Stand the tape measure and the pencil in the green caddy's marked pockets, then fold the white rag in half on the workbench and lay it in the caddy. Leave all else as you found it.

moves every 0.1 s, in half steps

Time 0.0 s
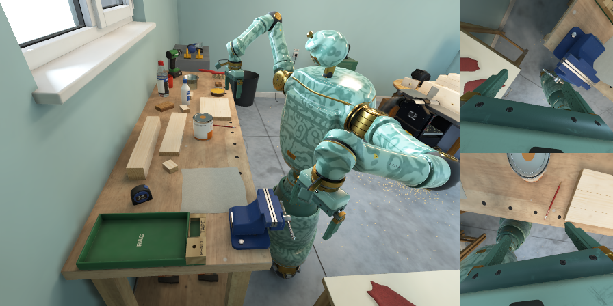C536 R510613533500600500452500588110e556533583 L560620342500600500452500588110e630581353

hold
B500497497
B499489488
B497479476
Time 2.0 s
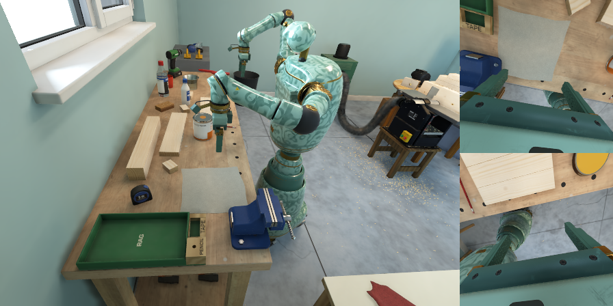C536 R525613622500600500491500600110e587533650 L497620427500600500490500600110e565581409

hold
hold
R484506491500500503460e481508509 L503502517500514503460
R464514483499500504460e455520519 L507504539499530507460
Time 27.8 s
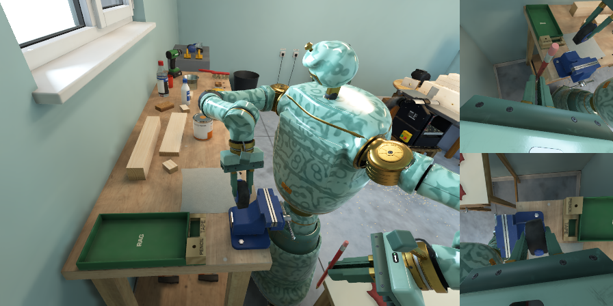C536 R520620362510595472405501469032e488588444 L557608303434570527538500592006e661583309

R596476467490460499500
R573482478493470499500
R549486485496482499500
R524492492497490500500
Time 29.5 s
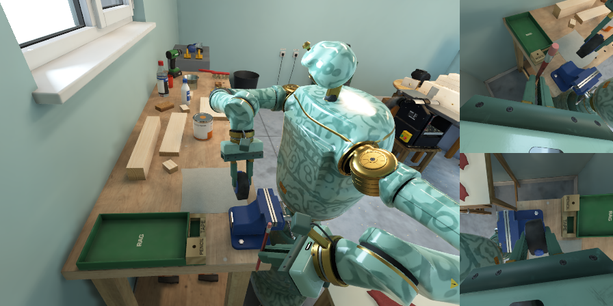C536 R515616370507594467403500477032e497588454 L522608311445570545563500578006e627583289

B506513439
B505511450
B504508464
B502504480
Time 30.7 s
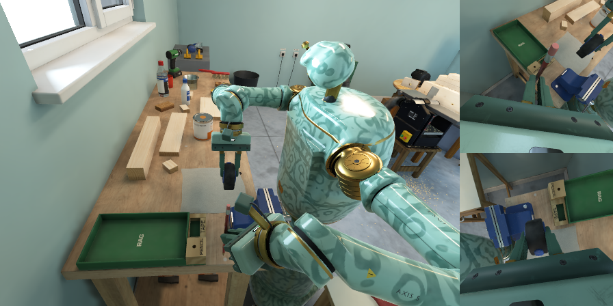C536 R507617377503594466400499491032e502588465 L506608319451570552573500569006e604583281

R478524488 L500522500
R464540480 L500526500
R454552473 L500526500
R448558471 L500526500
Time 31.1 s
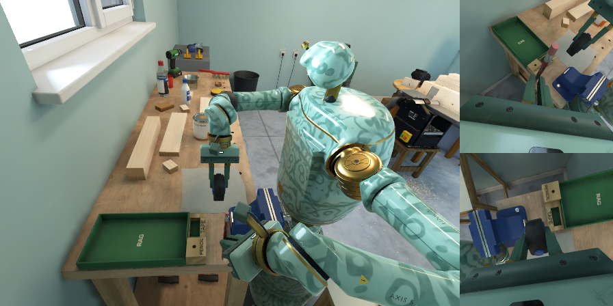C536 R499626373503594466400500490032e503594461 L506614319451570552573500569006e604583282

R445560471 L500526500
R445562471 L503526500
R447560472499502501500 L503524500
R455556475 L500524500
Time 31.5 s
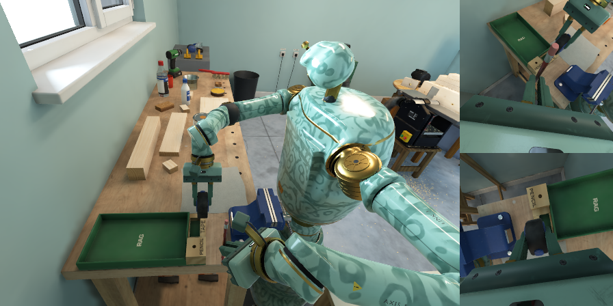C536 R487640366503594466400500491032e505603454 L506620319451570552573500569006e605583282

R465550481 L500526500
R477544487 L500526500
R486538492 L501522501
R493530496 L501512501
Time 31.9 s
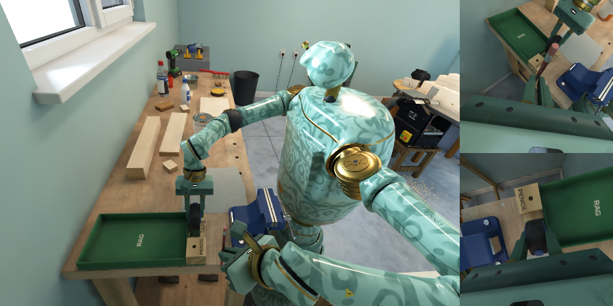C536 R482650363503594466400500491032e508608449 L506625319451570552573500569006e604583282

R497526500
R500514500500500500500
hold
hold
hold
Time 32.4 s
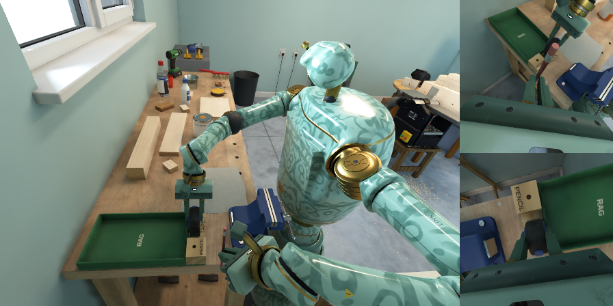C536 R482653363503594466400500491032e509610448 L506625319451570552573500569006e604583282

hold
hold
L500498503
hold
L501498501
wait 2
R500498503
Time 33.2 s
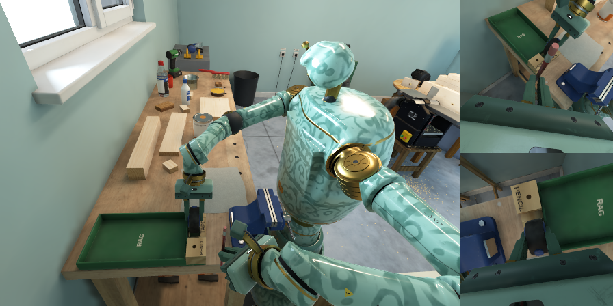C536 R482653363503594466400500491032e509610448 L506625319451570552573500569006e604583282

hold
R500502503
R501504501
R501506501
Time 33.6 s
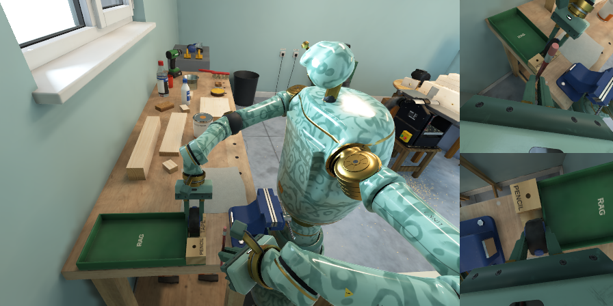C536 R482654364503594466400500491032e509610449 L506625319451570552573500569006e604583282

R501508501
R501510501
R500508500
R500508500
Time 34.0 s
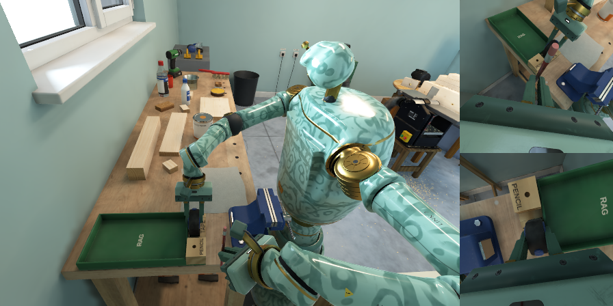C536 R482656364503594466400500491032e509611449 L506625319451570552573500569006e604583282

R501510501
R501510501
R501508501
R501508501
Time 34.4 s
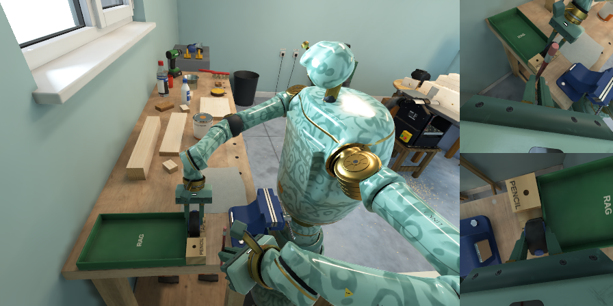C536 R482659364503594466400500491032e510613448 L506625319451570552573500569006e604583282

R501508501
R501508501
R501508501
R500510500
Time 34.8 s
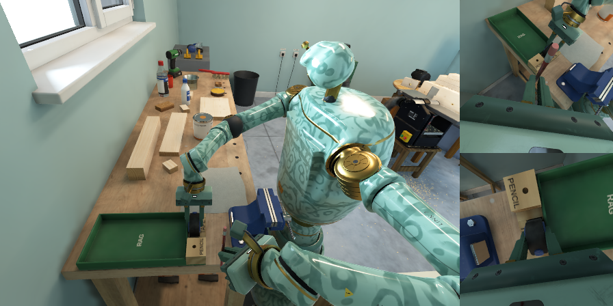C536 R482661364503594466400500491032e510614449 L506625319451570552573500569006e604583282

R500510500
R501498501
hold
hold
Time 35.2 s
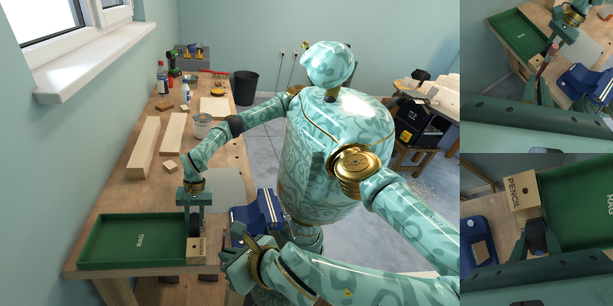C536 R482661364503594466400500491032e510614449 L505625319451570552573500569006e604583282

hold
hold
hold
R500498500500500500518
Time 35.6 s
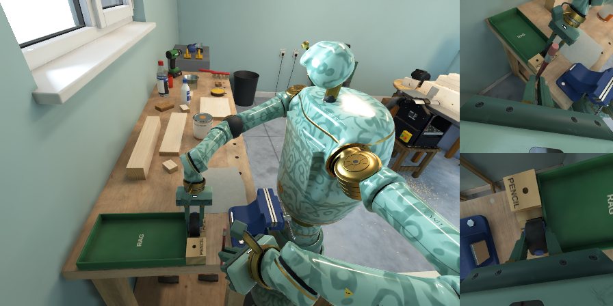C536 R482661364503594466400500491034e510614449 L506625319451570552573500569006e604583282

hold
hold
hold
R501496501500500500506 L499500504
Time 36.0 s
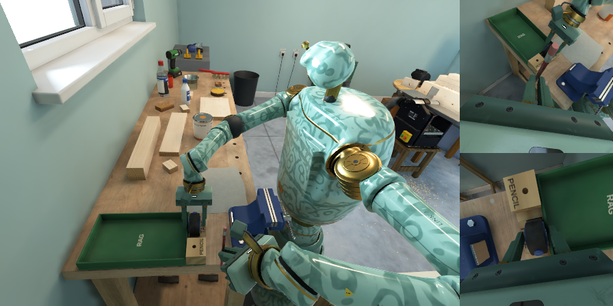C536 R482661364503594466400500491056e510614448 L506625319451570552573500569006e604583282

R500480508 L489502515
R499462516 L477504528
R498448520 L463508545
R498442520 L454512555
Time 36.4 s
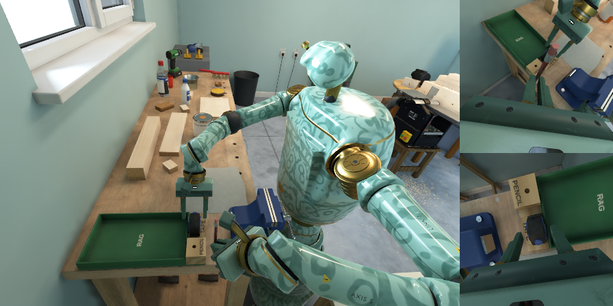C536 R482652367503594466400500491056e508611452 L499627326451570552573500568006e598587280

R499450518 L450512560
R501462514 L450514560
R500480508 L454516555
L461520548
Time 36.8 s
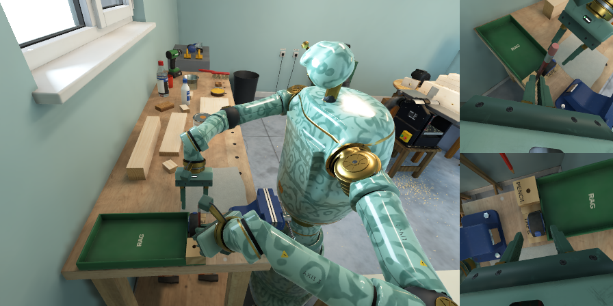C536 R481646369503594466400500491056e506607455 L489631338451571552573500569006e583597280

L473526535
L484528523
L492530512
L497528506
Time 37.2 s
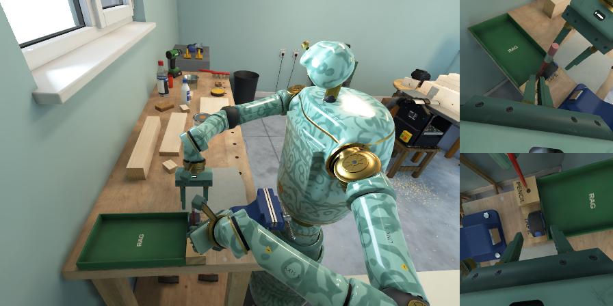C536 R481646369503594466400500491056e506607454 L485637343451570552573500569006e577602282

hold
hold
hold
L500500500
L500500500
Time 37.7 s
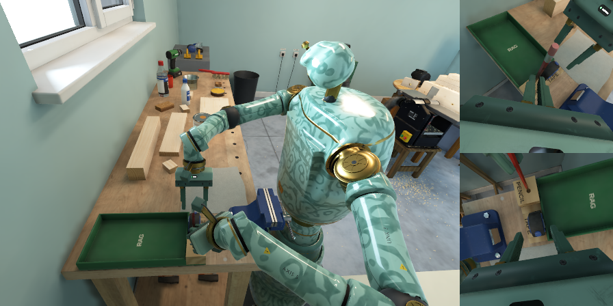C536 R481646369503594466400500491056e506607454 L485638343451570552573500569006e576603282

L501500499
L501500499500502500500
L501502499
R500498500 L501506499
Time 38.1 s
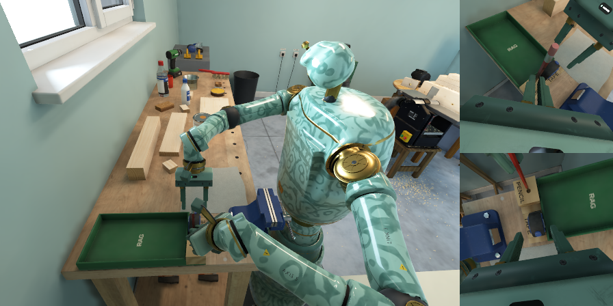C536 R481646369503594466400500491056e506607454 L485639343452570552573500568006e576603282

L500508500
L500510500
L501510501
L501510501
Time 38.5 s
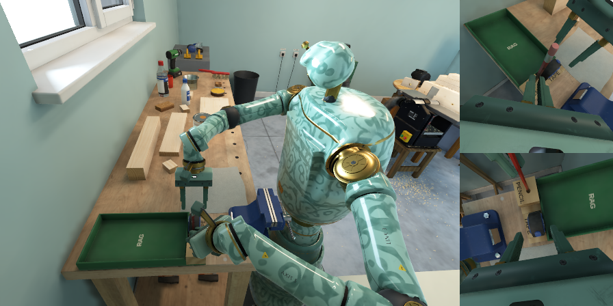C536 R481646369503594466400500491056e506607454 L485641342452570552573500568006e577604282

L501510501
L500510500
L500510500
L503510500
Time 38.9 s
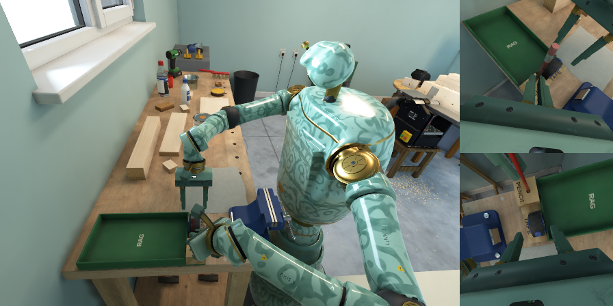C536 R481646369503594466400500491056e506607454 L485644342452570552573500568006e577604282

L503510500
L501510501
L500512500
L500512500
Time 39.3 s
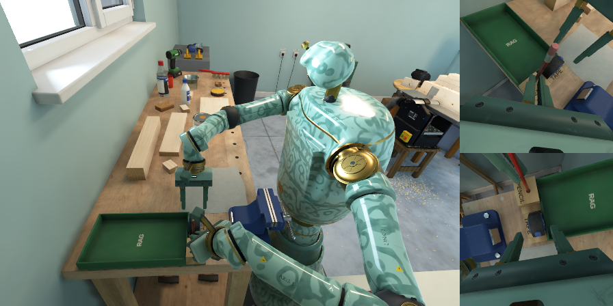C536 R481646369503594466400500491056e506607454 L485646342452570552573500568006e577605282

L501510501
L501510501
L500510500
L500510500
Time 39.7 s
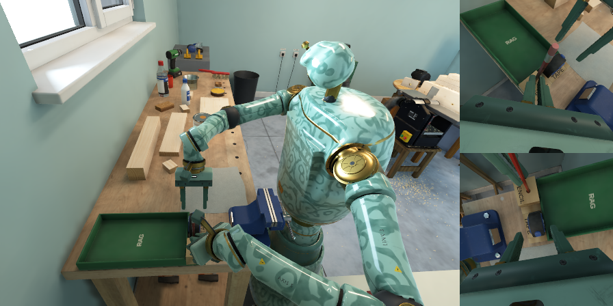C536 R481646369503594466400500491056e506607454 L485649342452570552573500568006e577606282

L500510500
L501510501
L503510500
L501510501
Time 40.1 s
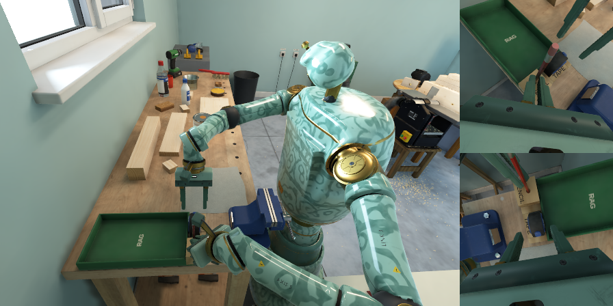C536 R481646369503594466400500491056e506607454 L485651342452570552573500568006e577606282

L500510500
L500510500
L503512500
L501498501
